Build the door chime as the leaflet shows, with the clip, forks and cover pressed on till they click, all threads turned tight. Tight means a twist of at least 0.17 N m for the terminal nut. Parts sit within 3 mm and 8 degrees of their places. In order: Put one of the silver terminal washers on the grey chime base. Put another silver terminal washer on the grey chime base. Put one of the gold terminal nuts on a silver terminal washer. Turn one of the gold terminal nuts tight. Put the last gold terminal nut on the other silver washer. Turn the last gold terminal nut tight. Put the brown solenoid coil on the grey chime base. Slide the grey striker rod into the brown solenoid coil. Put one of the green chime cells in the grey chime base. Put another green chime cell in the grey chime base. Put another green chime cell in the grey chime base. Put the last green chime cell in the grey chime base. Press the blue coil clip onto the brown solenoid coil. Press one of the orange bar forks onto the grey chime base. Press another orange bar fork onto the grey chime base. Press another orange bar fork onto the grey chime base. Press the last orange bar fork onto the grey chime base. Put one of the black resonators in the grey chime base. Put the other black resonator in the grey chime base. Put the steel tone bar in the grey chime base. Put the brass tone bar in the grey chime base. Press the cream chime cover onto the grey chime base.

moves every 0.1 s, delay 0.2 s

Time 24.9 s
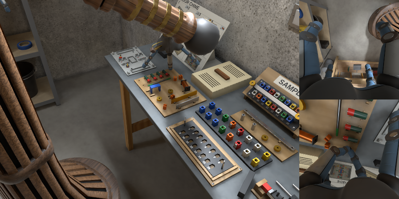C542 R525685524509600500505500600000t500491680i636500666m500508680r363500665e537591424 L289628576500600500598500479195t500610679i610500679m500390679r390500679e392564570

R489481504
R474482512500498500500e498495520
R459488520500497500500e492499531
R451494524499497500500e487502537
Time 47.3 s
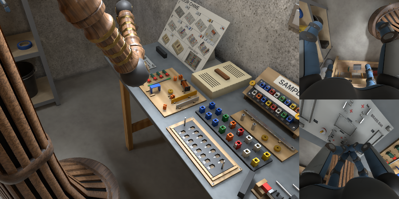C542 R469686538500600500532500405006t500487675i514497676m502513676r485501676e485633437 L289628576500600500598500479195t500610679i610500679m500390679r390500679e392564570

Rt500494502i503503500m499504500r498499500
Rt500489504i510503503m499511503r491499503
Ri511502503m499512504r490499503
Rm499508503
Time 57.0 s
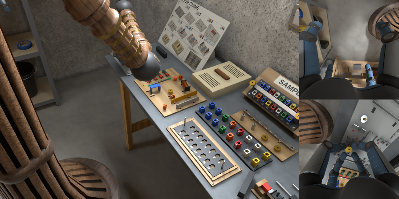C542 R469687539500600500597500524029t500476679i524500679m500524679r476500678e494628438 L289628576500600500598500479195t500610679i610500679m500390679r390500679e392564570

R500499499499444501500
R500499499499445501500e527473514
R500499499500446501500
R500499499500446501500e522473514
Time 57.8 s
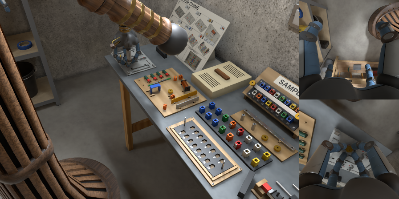C542 R469687539500600500455500589029t500476679i524500679m500524679r476500678e519603448 L289628576500600500598500479195t500610679i610500679m500390679r390500679e392564570

R501499499500449500500
R500499499500449501500e510474515
R500499499500450501500
R501499499500450500500
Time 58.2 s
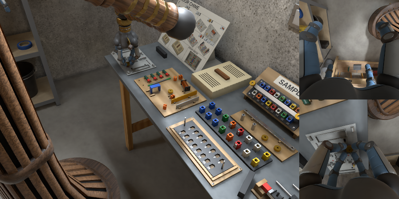C542 R469687539501600500409500540029t500476679i524500679m500524679r476500678e524594453 L289628576500600500598500479195t500610679i610500679m500390679r390500679e392564570

R500499498500449500500
R500499498500449500500e504476515
R500499498500450500500
R500499499500451500500
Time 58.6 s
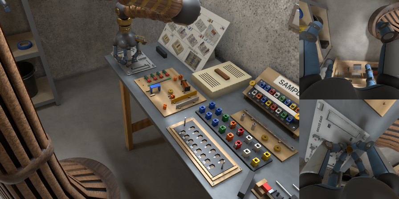C542 R469687539500600500410500456029t500476679i524500679m500524679r476500678e528581460 L289628576500600500598500479195t500610679i610500679m500390679r390500679e392564570

R500499499500451500500
R501499499500451500500e500480513
R501499499500452500500t500501500m500499500
R500499498500465500500t500505500i495500500m500495500r504500500
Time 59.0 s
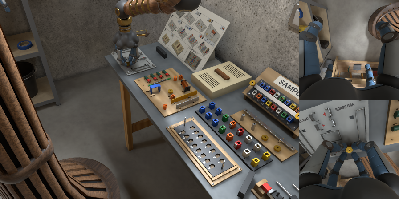C542 R469687539500600500457501410029t500476679i524500679m500524679r476500678e529574464 L289628576500600500598500479195t500610679i610500679m500390679r390500679e392564570

R500500498499484501500
Rt500505500i495500500m500495500r504500500
R501500499t500502499i497500498m500496498r503500499
R500500499501514500500t500505497i493500496m500492495r507500496
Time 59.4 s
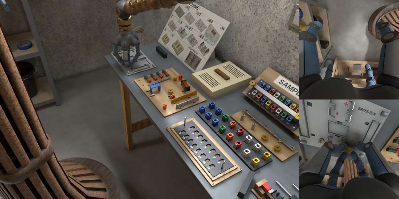C542 R469687539500600499498499400021t500480679i520500679m500521679r479500679e529569468 L289628576500600500598500479195t500610679i610500679m500390679r390500679e392564570

R500501499501535500500m500493496e499513494
R500501498500547500500t500504498i495500498m499494497
R500503498500550500500i496500499m499494498r503500499
R500503499500551500500t500502499i496500498m499495498r504500498
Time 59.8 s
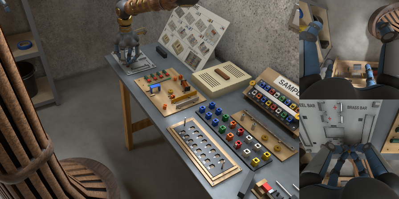C542 R469687539500600500464500407011t500485676i515500676m502516676r484500676e529571466 L289628576500600500598500479195t500610679i610500679m500390679r390500679e392564570

R500503499500551500500t500502499i495501498m498494498r505500498e495522491
R501503500500551499500t500503499i494501497m498493497r506500497
R501503500500551499500i493501496m498492496r507500496
R501503500501551500500t500503498i492501495m498491495r508500496
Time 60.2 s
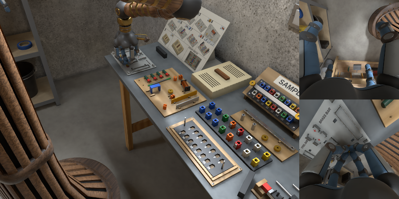C542 R469687539500600500410499457008t500487676i514499676m502514676r485500676e528580461 L289628576500600500598500479195t500610679i610500679m500390679r390500679e392564570

R501503499501551500500t500504498i490501495m498490495r509500495e492525487
R501503499500551499500i489501494m498489494r510500495
R501503499500552499500t500505497i488501493m498488493r511500494
R502504499500553499500t500506496i487502492m498487492r512501493e487528487
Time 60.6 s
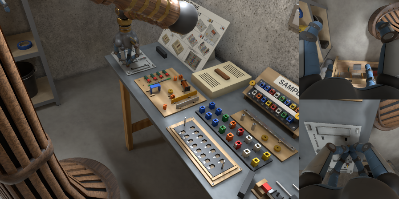C542 R468687539500600500405500532006t500488675i514499676m502514676r485500676e525590455 L289628576500600500598500479195t500610679i610500679m500390679r390500679e392564570

R502504499500553500500t500506497i487502493m498488493e486527488
R502504499501553500500t500505497i488502493r511501494e483528487
R501504499501554499500m498489493e481528487
R501504499500555499500i489502494m498489494r510501494e478528488
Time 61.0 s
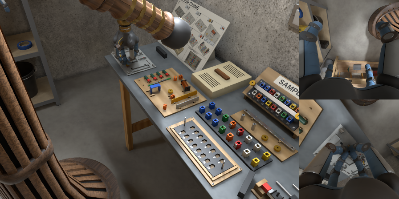C542 R468687539499600500457500590006t500488676i514498676m502513676r486499676e520602450 L289628576500600500598500479195t500610679i610500679m500390679r390500679e392565570

R501504499500556500500m498490494e476528488
R501504498500556500500e474528488
R501504498500556500500e473527489
R501504498500556500500e471525491
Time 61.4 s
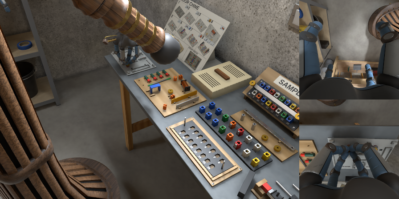C542 R469687539500600500538500592006t500487676i514498676m502513676r485499676e511613444 L289628576500600500598500479195t500610679i610500679m500390679r390500679e392564570

R500503498500556499500e470523492
R500503499500556499500
R500503499500556499500e469520494
R500503498501556499500
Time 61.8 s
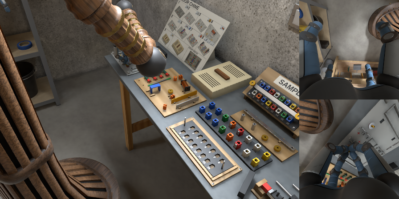C542 R469687539500600499594501533006t500487676i514498676m502513676r485499676e499624440 L289628576500600500598500479195t500610679i610500679m500390679r390500679e392564570

R500503498501555499500e473515496
R500503499500555500500
R500503499500554500500e476510499
R500503499501553499500
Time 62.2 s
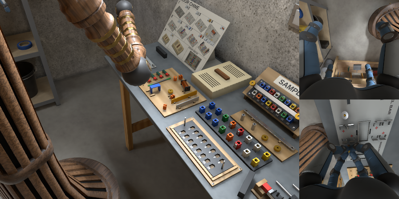C542 R469687539500600500587500452006t500488676i514498676m501513676r485499676e486632437 L289628576500600500598500479195t500610679i610500679m500390679r390500679e392564570

R500503499501546499500m499489494r511501494e483506499
R500503499500527500500
hold
hold
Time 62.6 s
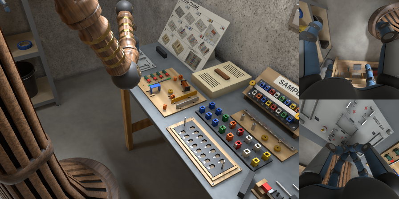C542 R469687539500600500534500406006t500488675i513499676m501514676r485500676e477636437 L289628576500600500598500479195t500610679i610500679m500390679r390500679e393564570

R500501499
R500500499i490501494
R500499499t500501499i495501496m499494496r506500496
Rt500493502i504501500m499503500r498500500
Rt500489503i510501502m499510502r492500502
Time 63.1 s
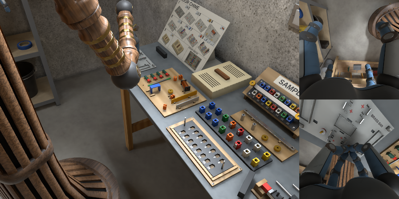C542 R469687539500600499532500405006t500488675i513499676m501514676r485500676e477636437 L289628576500600500598500479195t500610679i610500679m500390679r390500679e393564570

Rt500489503i510501503m499511503r491501503
Rt500494502i507500503
R500500499500496500500m500503501r497500501
R500500499500478500500
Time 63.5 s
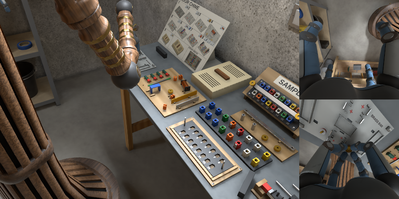C542 R469687539500600500532500405024t500478678i521500677m500521678r479500678e476636437 L289628576500600500598500479195t500610679i610500679m500390679r390500679e392564570

R500499499501458500500e517493502
R501498499501449500500
R501499498500448500500e525489504
R500499498500447500500
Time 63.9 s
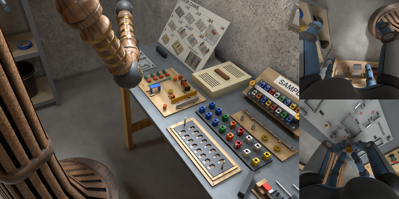C542 R469687539500600500561500421029t500475679i524500679m500524679r476500679e480635437 L289628576500600500598500479195t500610679i610500679m500390679r390500679e392564570

R501499499500445501500e529484507
R501499499499445501500
R501499498500445500500e531479509
R500499498500445501500
